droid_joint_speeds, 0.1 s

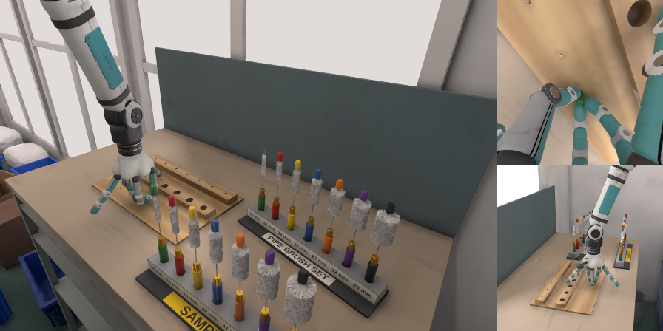R joints -37 50 108 0 21 103, 448 288 28, 0 0 -100, 40 -92 0, 10, tips 0 -13 147, 113 -37 129, 8 11 147, -8 11 147, -113 -37 129. Torso joints 841. Base. Camera 288 -454 517, 52 71 -47, 81 -58 2

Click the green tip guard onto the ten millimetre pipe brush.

[0.02, -0.15, 0.05, 0.00, 0.10, -0.02, 1.00, 0.000, 0.017, -0.009, -0.025, 0.010, 0.020, -0.010, -0.015, -0.005, 0.011, -0.012, -0.003, 0.035, 0.010, 0.029, 0.000, 0.000, 0.000, 0.00]
